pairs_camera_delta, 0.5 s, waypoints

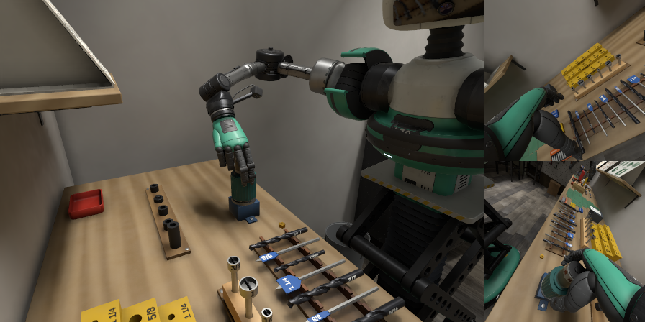R 2 28 673, 15 90 40, 26 36 -90, 67, tips 15 6 125, 24 88 126, 6 87 126, -10 40 65, -21 40 58. L 261 64 213, 3 93 37, 90 -18 41, 96, tips 15 12 123, 21 -106 124, 4 -106 125, -13 -107 122, -28 -104 102. Base. Camera 1247, -2 -93 -37

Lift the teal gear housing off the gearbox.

R: position x=+1 y=+1 z=-1 rotation rx=+1.6 ry=+51.6 rz=+20.9 grip=-1 thumb thumb_x=+0 thumb_y=+0 thumb_z=+0 index index_x=+0 index_y=+0 index_z=+0 middle middle_x=+0 middle_y=+0 middle_z=+0 ring ring_x=+0 ring_y=+0 ring_z=+1 little little_x=+0 little_y=-1 little_z=+1 | L: position x=+0 y=+0 z=+0 rotation rx=-0.1 ry=+0.0 rz=+0.1 | base forward=+0 left=+0 turn_left=+0.0
